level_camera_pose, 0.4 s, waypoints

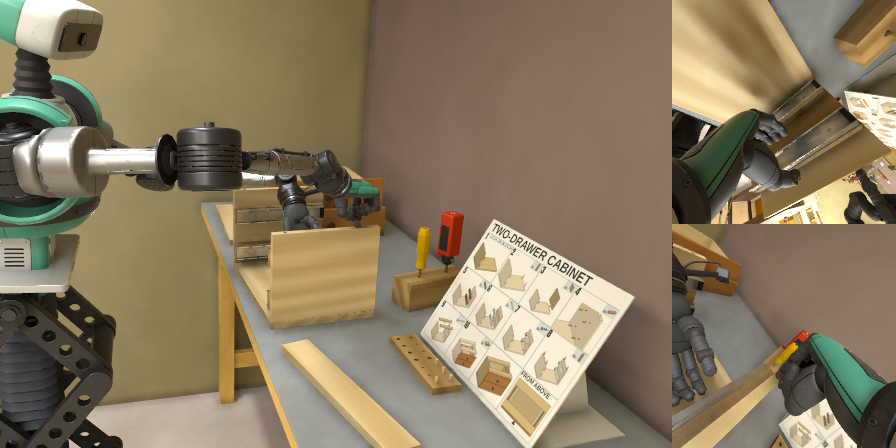R 70 412 1342, 21 94 25, 59 -33 73, 0, tips 21 44 80, 17 48 124, 6 43 74, -10 40 66, -22 39 59. L -21 482 1385, 34 1 -94, -2 -100 -2, 56, tips 15 -11 124, 21 -83 125, 4 -82 125, -13 -83 122, -27 -85 109. Base. Camera 646, 2 30 95, 100 -5 0
R517603586521594525559467573000t500500500i500500500m500500500r500500500l500500500 L495621596534501406498400498056t500500500i500500500m500500500r500500500l500500500 B500500500

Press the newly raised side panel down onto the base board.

R517607585520595525559467574000
